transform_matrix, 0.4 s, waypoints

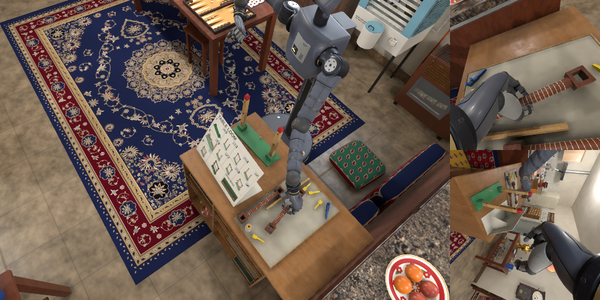R 438 -200 430, 79 21 -57, -26 97 0, 30, tips 15 16 124, 15 78 125, 6 43 74, -10 40 66, -21 39 60. L 486 667 45, 32 -8 -94, 40 -89 21, 10, tips 15 -28 124, 16 -63 125, 6 -44 64, -10 -41 57, -22 -41 52. Base. Camera 1030 949 1499, -23 -44 -87, -91 41 4
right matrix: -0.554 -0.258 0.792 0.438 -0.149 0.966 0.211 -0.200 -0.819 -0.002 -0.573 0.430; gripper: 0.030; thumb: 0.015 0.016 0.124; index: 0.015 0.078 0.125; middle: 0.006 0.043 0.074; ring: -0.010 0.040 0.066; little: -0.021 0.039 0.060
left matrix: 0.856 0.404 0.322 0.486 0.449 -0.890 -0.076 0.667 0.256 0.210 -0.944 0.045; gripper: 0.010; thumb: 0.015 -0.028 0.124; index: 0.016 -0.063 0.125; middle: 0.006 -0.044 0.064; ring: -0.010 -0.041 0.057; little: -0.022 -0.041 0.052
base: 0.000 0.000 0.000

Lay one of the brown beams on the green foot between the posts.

right matrix: -0.553 -0.259 0.792 0.437 -0.149 0.966 0.211 -0.200 -0.819 -0.001 -0.573 0.430; gripper: 0.031; thumb: 0.014 0.015 0.124; ring: -0.010 0.040 0.067; little: -0.021 0.039 0.059
left matrix: 0.856 0.404 0.322 0.486 0.449 -0.890 -0.077 0.667 0.255 0.210 -0.944 0.082; gripper: 0.000; thumb: 0.017 -0.047 0.118; index: 0.019 -0.044 0.118; middle: 0.006 -0.045 0.063; ring: -0.010 -0.044 0.055; little: -0.022 -0.042 0.051
